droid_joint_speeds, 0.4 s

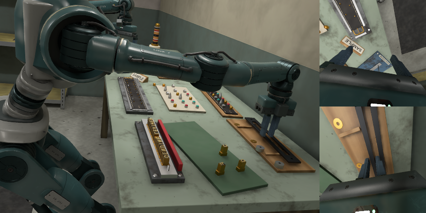R joints 85 22 -80 33 -100 91 -65, 642 -295 836, 0 -1 -100, 97 -25 0, 18. L joints 94 89 -78 121 -81 104 -103, 329 399 934, -1 0 -100, -70 71 0, 110. Torso joints 289. Base. Camera -49 -905 1201, 40 84 -36, 92 -37 14

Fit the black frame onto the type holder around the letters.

[-0.04, 0.00, 0.00, 0.00, 0.00, -0.04, 0.00, 0.84, 0.00, 0.00, 0.00, 0.00, 0.00, 0.00, 0.00, 0.00, 0.000, 0.000, 0.000, 0.000]
